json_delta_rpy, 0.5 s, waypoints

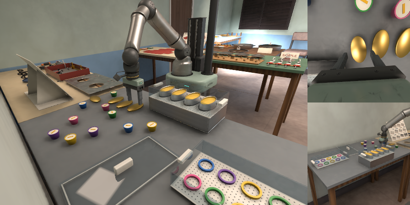R 565 77 50, 0 0 -100, 4 -100 0, 71. Base. Camera 1038 700 405, -63 -64 -43, -70 71 -4

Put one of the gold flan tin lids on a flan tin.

{"arm": {"position": {"x": 0.0, "y": -0.1, "z": -32.9}, "rotation": {"roll": 0.0, "pitch": -0.1, "yaw": 0.0}, "grip": 0.65}}
